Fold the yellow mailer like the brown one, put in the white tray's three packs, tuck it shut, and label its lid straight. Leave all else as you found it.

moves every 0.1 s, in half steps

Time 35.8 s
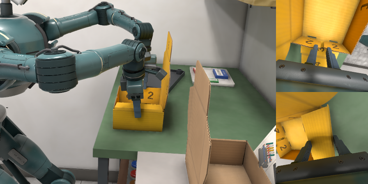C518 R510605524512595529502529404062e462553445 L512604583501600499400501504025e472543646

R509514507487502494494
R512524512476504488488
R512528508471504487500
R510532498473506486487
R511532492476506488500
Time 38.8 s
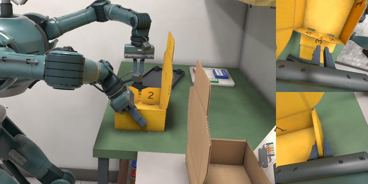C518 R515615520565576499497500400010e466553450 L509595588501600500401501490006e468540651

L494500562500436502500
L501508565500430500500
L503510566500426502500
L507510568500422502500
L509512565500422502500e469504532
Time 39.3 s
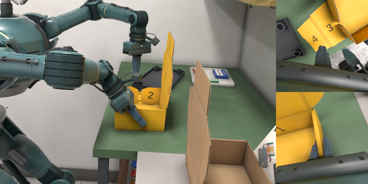C518 R515615520565576499498500400010e466553450 L507596605500600500424500435000e458541662

L509516565500424502500e468504530
L509520563500428500500e470512529
L507532556500434500500e476516524
Re504522501 L506546546502442502500
L505566532502458502500
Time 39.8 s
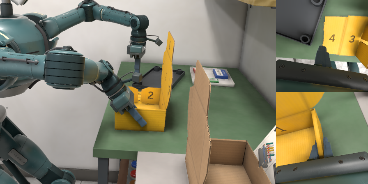C518 R515615520565576499498500400010e466552450 L509604623500600500488500401000e451544670

L505580517500478500500
L503580508500490500500
L502568502e506516501
L502542500
hold
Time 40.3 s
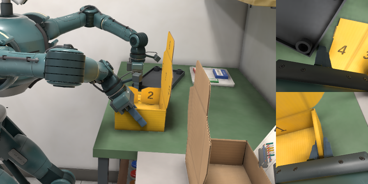C518 R515615520565576499498500400010e466552450 L509621625500600500499500400000e452549671

hold
L504508485
L504506473
L502504473
L502500486498500500500
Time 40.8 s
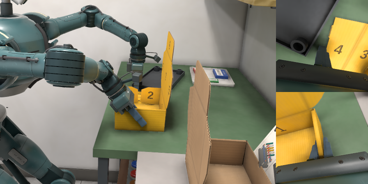C518 R515615520565576499498500400010e466552450 L509621622500600501499501400000e454549669

R499546494498500490500 L503492493
L503480493
L502464488
L503452479
L502446463
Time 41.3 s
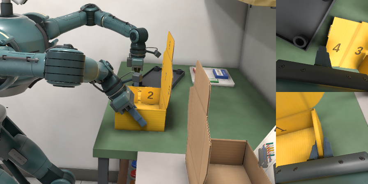C518 R515615520565576499498500400010e466552450 L509614621500600501500501400000e453547669

L503450457e513472482
L502484498e496486499
L504524546
L504558546
R499546494 L503570518
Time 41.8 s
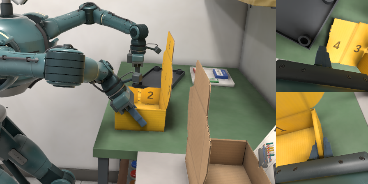C518 R515615520565576499498500400010e466552450 L509614624500600500499500400000e452547670

L503552493
L503518479
L503486479
L501464484
L501450471
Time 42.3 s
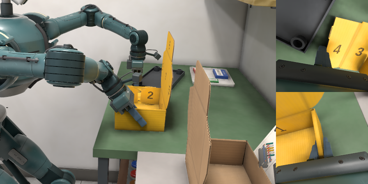C518 R515615520565576499498500400010e466552450 L509616621500600500499500400000e454548669

L501448457e515470479
L501460447
L501478443500500502513
L502502449
L501514459498500502527
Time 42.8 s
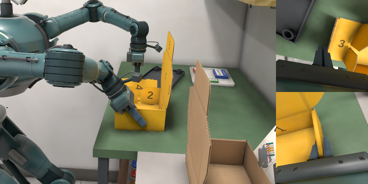C518 R515615520565576499498500400010e466552450 L509607610500600501499501400003e459542663

L501494469
L501466471500502500524
L503458467496502501500
L504464461490500502521
L505476455484500501500
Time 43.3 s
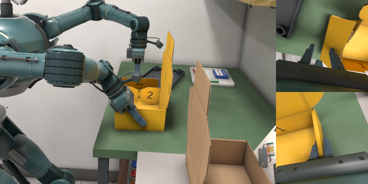C518 R515615520565576499498500400010e466552450 L509600600500600497499497400049e462540659

L504488449480500499521e503498495
L503504445474500500500e504508499
L505516442470500501508e505520503
L505526442469500495500
L507530444472502488490
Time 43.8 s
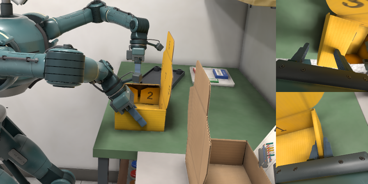C518 R515615520565576499498500400010e466552450 L509601585502596472499472404072e463543659

L509526456489502486500
L509520468508500487500
L507512483509498492500
hold
L504506499
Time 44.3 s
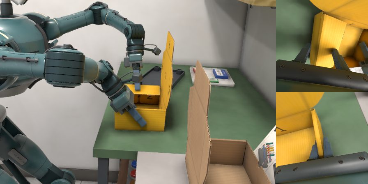C518 R515615520565576499498500400010e466552450 L510604578511595470496470405062e465544657

hold
hold
hold
L507514495513498494494
L511522490524496488488
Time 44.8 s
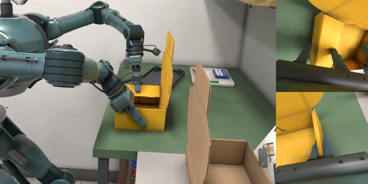C518 R515615520565576499498500400010e466552450 L510606577514596476496476403052e466543655

L511528494528496485500
L512532502528496485489
L512532508526494486500e516480463
L511528506520494487490e512482472
L512522510512496486490
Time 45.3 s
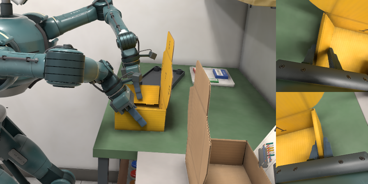C518 R515615520565576499498500400010e466552450 L513612579529596500500500400032e471538645

L512516512504500485490
L512508512500502486490
L510502512500500486484
L511500516500500486500
L511498514500500486500
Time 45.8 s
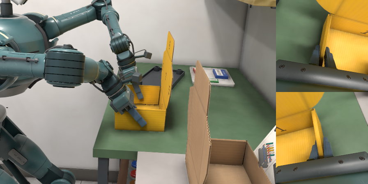C518 R515615520565576499498500400010e466552450 L514613581542591498498499400013e469538648

L508498511502498486500
L508504511504498485500
L508520511504498485500
L510534511503498483497
L510542509504500485500e511518492
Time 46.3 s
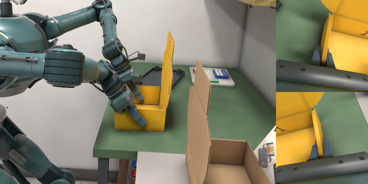C518 R515615520565576499498501400010e466552450 L515615581556583499499499400010e469540649

L508538509504500485500
L508538509501500480500
L505538507500500476500
L501542508501500482500
hold
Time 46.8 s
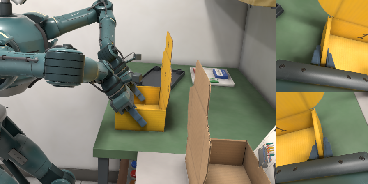C518 R515615520565576499498500400010e466552450 L516614581565576499500499400010e470541648

hold
hold
hold
hold
hold
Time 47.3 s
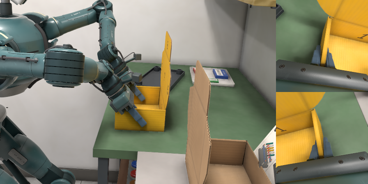C518 R515615520565576499498500400010e466552450 L516614581565576499499499400010e470541648

hold
R502524498499500496500 L501526504501500496500
R502506500500500500500 L502508502500500500500
R506500499 L506502499e500500502
R506498501500500490510 L508500499498500490510e503500495
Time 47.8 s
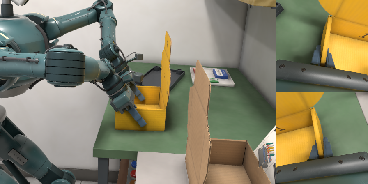C518 R515615520563578499498500400010e466551450 L516614581563578499500499400010e469540648

L506502499
R502504500
hold
R500500498 L498500502
R486464498 L487468504
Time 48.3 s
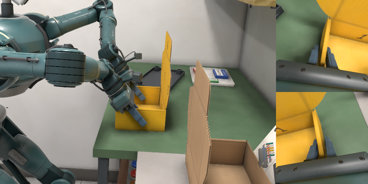C518 R515614520564577499498500400020e466551450 L516613581564576499500499400020e469540649

R470422493500500500500 L473430509500500500500
R453400475499500508500 L462410527501502508500e448450539
R444402455499500520500 L457412548501502518500
R437420423499502529500 L457432582503500528500
R433442388493506534500 L458458623508496535500
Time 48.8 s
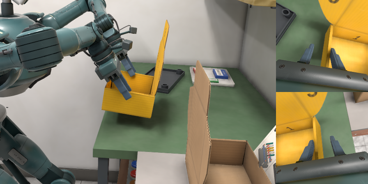C518 R502590516555584505502505400046e454539440 L505591586555583492494495400046e454530661

R500500500500500500500 L500500500500500500495
R523518527498500488500 L517516471500498488500
R510512509498498498500
R495496495
hold
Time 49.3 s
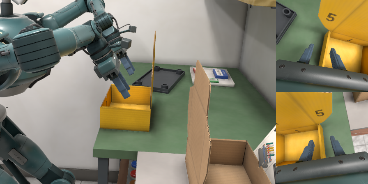C518 R501589515554584506502506400042e453540439 L504590587554584491494494400043e453531663

hold
hold
hold
R483492472500500500529 L484492539503500504509e464504530
R464480443500500502500 L467482583504500510500e426520565
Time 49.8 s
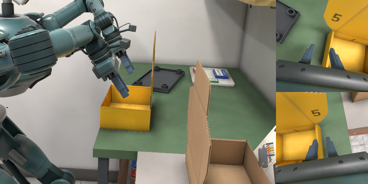C518 R499588511554584506502506400029e451540437 L502589593552585493494495400048e450532665

R449470425498502512500 L455474607506498521500e415534571
R445468416496504523500 L454476615508498535500e422536556
R445468412495504529500 L459478604509498539500
R445468414493504532500 L464482585510498535500
R453472427493504530500 L478490550508498523500
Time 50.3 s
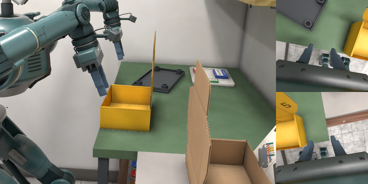C518 R484578489533594501498502400049e431543425 L491583620526597499496500400050e432540679

R464478441494502525500e470500489
R478488465497502517500
L500500500500500500500
hold
hold
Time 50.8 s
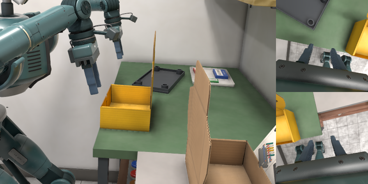C518 R480576483524597499497500400049e427544423 L491583621524597500497501400050e432540679

hold
hold
L500498500
hold
L498498500
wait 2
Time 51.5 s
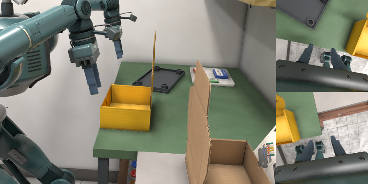C518 R480576483524597499497500400049e427543423 L491583621524597500497501400050e432540679

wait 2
B500503497
B499506493
B499510490
B499513487
B499516483
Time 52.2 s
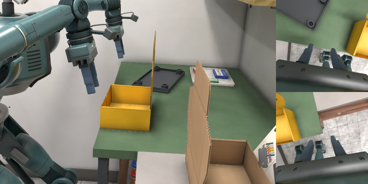C518 R478576484524597498494500400049e423543426 L492583622524597499494501400050e435540682

B498519480
B498523477
B498525474
B498527472
B498529469
